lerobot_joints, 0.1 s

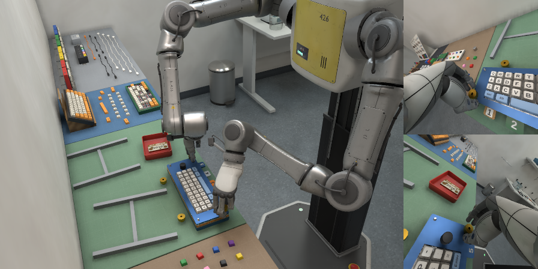R joints 90 22 -128 81 -79 73 -4, 508 -150 56, 0 0 -100, -25 -97 0, 30, tips 15 28 135, 26 74 136, 6 74 135, -11 44 71. L joints 23 22 -58 110 -5 -113 104, 516 137 56, 0 0 -100, -70 -72 0, 30, tips 15 -28 134, 26 -74 136, 7 -74 135, -11 -44 71. Torso joints 850. Base. Camera 826 830 854, -29 -77 -57, -92 39 -7
{"right_j1.pos": 90.4, "right_j2.pos": 21.5, "right_j3.pos": -127.5, "right_j4.pos": 81.1, "right_j5.pos": -79.3, "right_j6.pos": 73.5, "right_j7.pos": -4.4, "right_grip.pos": 29, "right_thumb_x.pos": 14.7, "right_thumb_y.pos": 27.6, "right_thumb_z.pos": 134.5, "right_index_x.pos": 25.6, "right_index_y.pos": 73.7, "right_index_z.pos": 135.7, "right_middle_x.pos": 6.4, "right_middle_y.pos": 74.0, "right_middle_z.pos": 135.1, "right_ring_x.pos": -10.7, "right_ring_y.pos": 43.9, "right_ring_z.pos": 70.9, "left_j1.pos": 23.1, "left_j2.pos": 22.0, "left_j3.pos": -58.0, "left_j4.pos": 109.8, "left_j5.pos": -5.1, "left_j6.pos": -113.1, "left_j7.pos": 103.6, "left_grip.pos": 29, "left_thumb_x.pos": 14.8, "left_thumb_y.pos": -27.6, "left_thumb_z.pos": 134.2, "left_index_x.pos": 25.9, "left_index_y.pos": -73.7, "left_index_z.pos": 135.8, "left_middle_x.pos": 6.6, "left_middle_y.pos": -74.0, "left_middle_z.pos": 135.3, "left_ring_x.pos": -10.7, "left_ring_y.pos": -43.6, "left_ring_z.pos": 70.8, "t1.pos": 850.0, "forward.pos": 0.0, "left.pos": 0.0, "turn_left.pos": 0.0}

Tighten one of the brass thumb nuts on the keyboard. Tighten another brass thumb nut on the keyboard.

{"right_j1.pos": 90.5, "right_j2.pos": 21.4, "right_j3.pos": -127.4, "right_j4.pos": 81.2, "right_j5.pos": -79.2, "right_j6.pos": 73.6, "right_j7.pos": -4.3, "right_grip.pos": 19, "right_thumb_x.pos": 15.7, "right_thumb_y.pos": 33.6, "right_thumb_z.pos": 134.5, "right_index_x.pos": 25.6, "right_index_y.pos": 67.7, "right_index_z.pos": 135.7, "right_middle_x.pos": 6.4, "right_middle_y.pos": 69.0, "right_middle_z.pos": 135.1, "right_ring_x.pos": -10.7, "right_ring_y.pos": 43.9, "right_ring_z.pos": 71.0, "left_j1.pos": 22.9, "left_j2.pos": 22.5, "left_j3.pos": -58.0, "left_j4.pos": 110.3, "left_j5.pos": -5.3, "left_j6.pos": -112.3, "left_j7.pos": 103.6, "left_grip.pos": 20, "left_thumb_x.pos": 15.8, "left_thumb_y.pos": -32.6, "left_thumb_z.pos": 134.2, "left_index_x.pos": 25.9, "left_index_y.pos": -67.7, "left_index_z.pos": 135.8, "left_middle_x.pos": 6.6, "left_middle_y.pos": -69.0, "left_middle_z.pos": 135.3, "left_ring_x.pos": -10.7, "left_ring_y.pos": -43.6, "left_ring_z.pos": 70.9, "t1.pos": 850.0, "forward.pos": 0.0, "left.pos": 0.0, "turn_left.pos": 0.0}
